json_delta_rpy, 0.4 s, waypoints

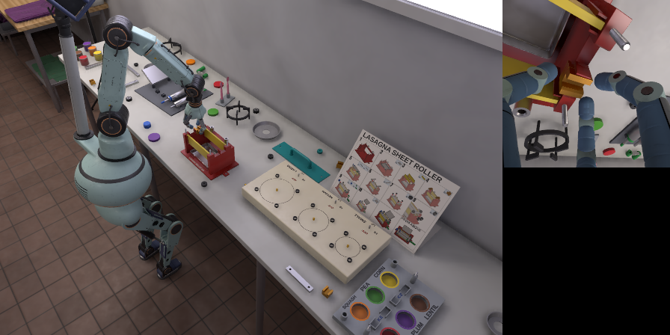R 277 -158 125, 7 21 -98, 10 97 21, 37, tips 0 -41 147, 16 9 147, -17 10 147. Base. Camera -577 -1367 1250, 51 51 -69, 70 -71 0

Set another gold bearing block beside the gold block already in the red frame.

{"arm": {"position": {"x": -11.8, "y": -41.6, "z": 52.9}, "rotation": {"roll": -1.0, "pitch": 1.4, "yaw": -9.5}, "thumb": {"thumb_x": 0.0, "thumb_y": -0.1, "thumb_z": 0.0}, "index": {"index_x": 0.2, "index_y": 0.0, "index_z": 0.0}, "middle": {"middle_x": 0.4, "middle_y": -0.1, "middle_z": -0.1}}, "base": {"forward": 0.1, "left": 0.0, "turn_left": 0.0}}
